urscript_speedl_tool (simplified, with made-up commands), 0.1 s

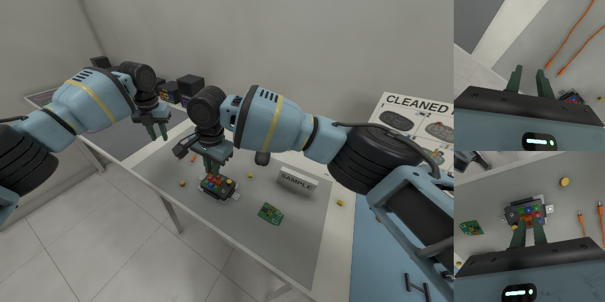R -44 373 312, -2 100 -1, -84 -1 55, 16. L -242 359 459, 0 100 1, 100 0 0, 30. Base. Head 0 43. Camera 457, 0 68 73, 100 0 0

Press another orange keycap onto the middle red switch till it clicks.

right: speedl(in_tool([-0.010, 0.008, 0.069, 0.30, 0.01, 0.00]), a=5)
right: rq_move(223)
left: speedl(in_tool([0.000, 0.000, 0.000, 0.00, 0.00, 0.00]), a=5)
left: rq_move(185)
set_base([0.000, 0.000, 0.00])
set_head([0.00, 0.00])
